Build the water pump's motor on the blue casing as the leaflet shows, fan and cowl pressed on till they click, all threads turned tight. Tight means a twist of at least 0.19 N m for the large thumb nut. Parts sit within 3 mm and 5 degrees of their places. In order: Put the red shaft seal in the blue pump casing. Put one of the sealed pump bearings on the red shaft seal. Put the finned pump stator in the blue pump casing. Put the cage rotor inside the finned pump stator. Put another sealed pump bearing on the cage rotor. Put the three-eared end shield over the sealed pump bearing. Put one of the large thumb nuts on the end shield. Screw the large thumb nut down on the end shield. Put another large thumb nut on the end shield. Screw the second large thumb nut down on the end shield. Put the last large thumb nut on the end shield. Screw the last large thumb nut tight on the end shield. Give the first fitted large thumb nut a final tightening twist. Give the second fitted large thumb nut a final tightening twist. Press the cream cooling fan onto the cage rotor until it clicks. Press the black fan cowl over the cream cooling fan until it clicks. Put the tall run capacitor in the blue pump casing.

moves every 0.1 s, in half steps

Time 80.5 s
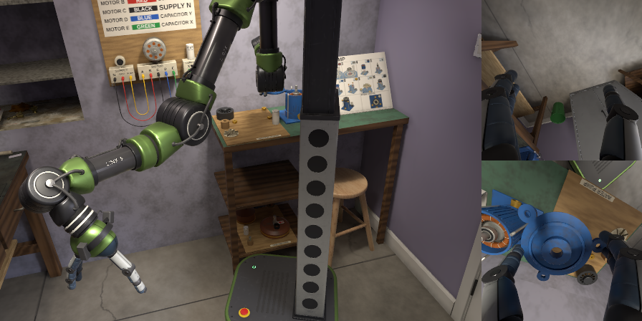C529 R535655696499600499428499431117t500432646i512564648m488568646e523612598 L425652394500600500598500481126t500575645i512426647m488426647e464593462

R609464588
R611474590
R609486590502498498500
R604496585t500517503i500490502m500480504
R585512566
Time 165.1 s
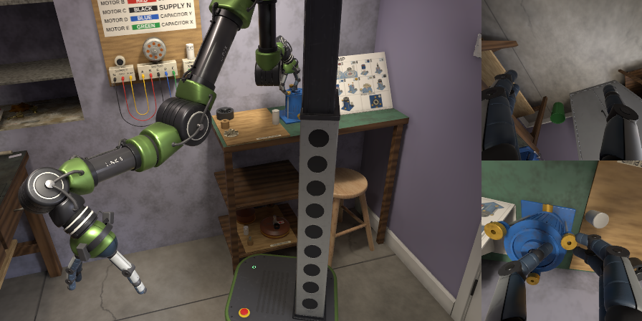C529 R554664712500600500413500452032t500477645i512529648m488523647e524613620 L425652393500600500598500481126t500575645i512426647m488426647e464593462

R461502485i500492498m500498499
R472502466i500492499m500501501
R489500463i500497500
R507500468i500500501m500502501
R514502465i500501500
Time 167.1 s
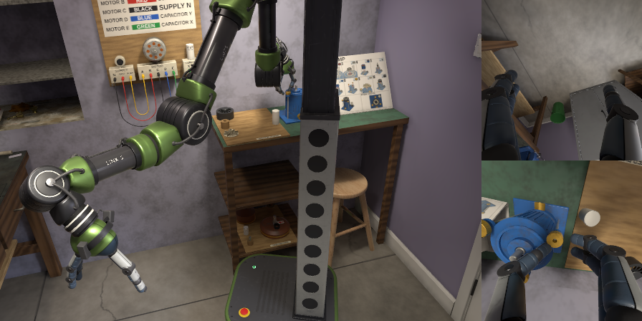C529 R549664710500600501413501452030t500474646i512521646m488521646e523613615 L425652394500600500598500481126t500575645i512426647m488426647e464593462

R514502465
R514502463t500506499i500501500
R514502465t500508499
R533502482t500509498
R550500505t500508498
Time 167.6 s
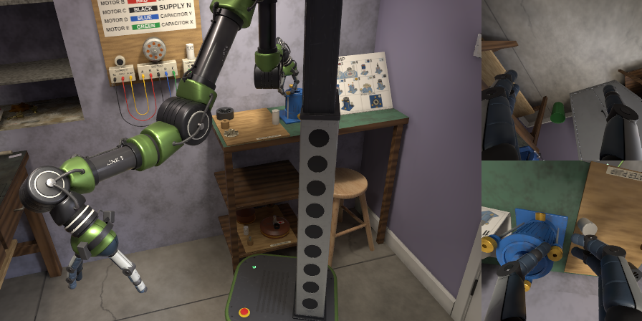C529 R552664703500600501412500452029t500476646i512522647m488522646e522613610 L425652394500600500598500481126t500575645i512426647m488426647e464593462

R543502525t500503499
R521502539t500499500
R499502543t500497501
R486500547m500497500
R482500548m500493499
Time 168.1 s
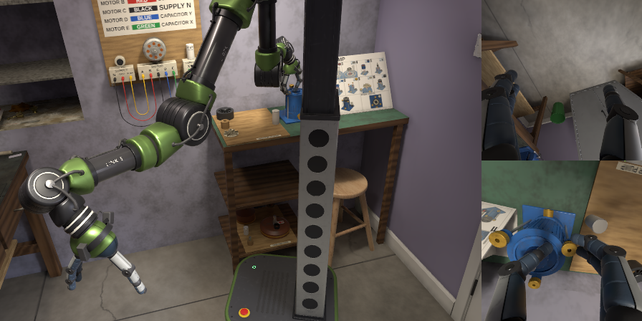C529 R555664709500600500413500451032t500477645i512523647m488529647e523613617 L425652393500600500598500481126t500575645i512426647m488426647e464593462

R479500542m500491499
R466500516m500492499
R459502487i500492499m500498500
R472502466i500492498m500501500
R491500463i500497499
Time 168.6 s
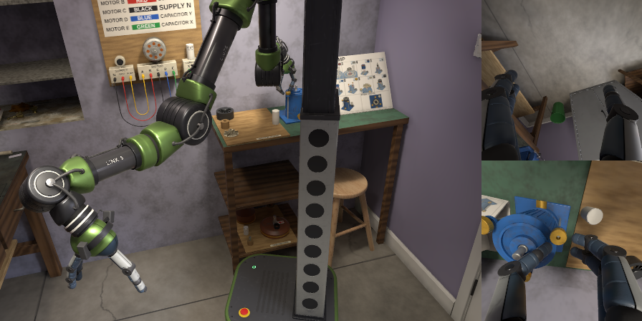C529 R549664711500600500412500452028t500476646i512522647m488521647e523613617 L425652394500600500598500481126t500575645i512426647m488426647e464593462

R506498466i500500499
R515502469i500501500
R520502486t500505499
R523504504t500507498
R518502511t500508498
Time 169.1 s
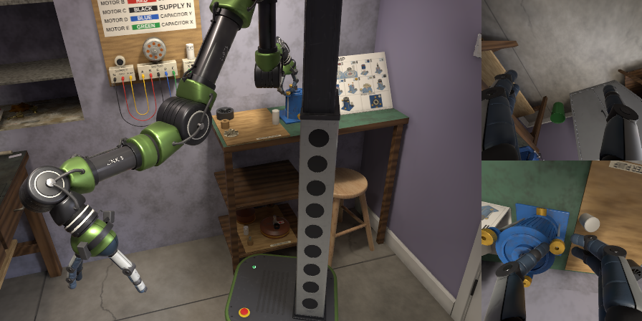C529 R551664707500600501413500451031t500474646i512522646m488522647e523613614 L425652394500600500598500481126t500575645i512426647m488426647e464593462

Rt500506498
R505500507t500502500
Rt500499500
Rt500498501
hold
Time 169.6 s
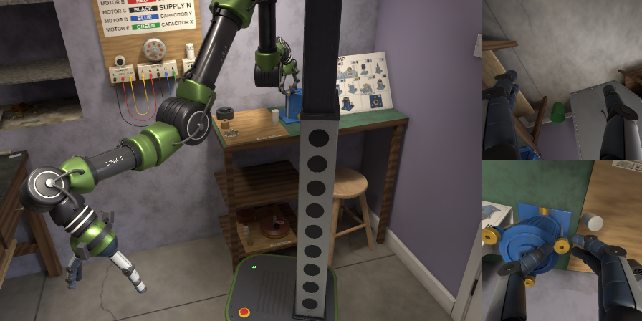C529 R552664708500600500412500452028t500477645i512522646m488522647e523613615 L425652394500600500598500481126t500575645i512426647m488426647e464593462

Rt500508501i500493501m500492500
Rt500512500i500489500m500488500
Rt500508500i500492500m500492500
Rt500505497i500498498m500498498
Rt500514492i500494496m500491495
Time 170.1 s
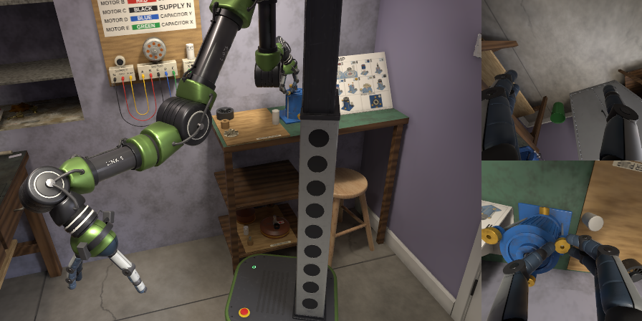C529 R553664708500600500412500452017t500481646i512515646m488517647e523613615 L425652394500600500598500481126t500575645i512426647m488426647e464593462

Rt500523487i500487493m500483492
R502502500500516500500t500524487i500486494m500483492
R500500500500542500500t500524488i500485494m500481492
R500502500498568502500t500521490m500480491
R500506500498582502500t500515494i500487495m500485494
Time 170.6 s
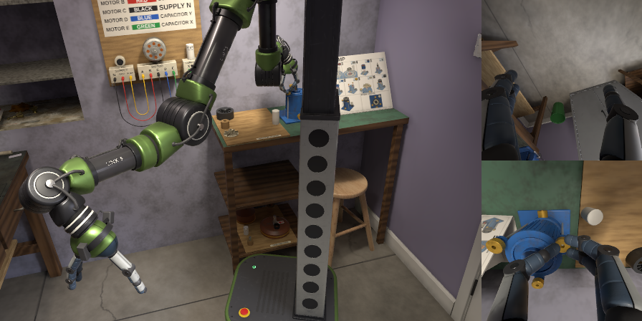C529 R553663708500600501404500473007t500489641i512512645m488514645e523613618 L425652394500600500598500481126t500575645i512426647m488426647e464593462

R502506500498588502500t500516493m500484494
R502506500498590500500t500517492i500486494
R500506500498592500500
R500506502498592500500
R502506502498576500500
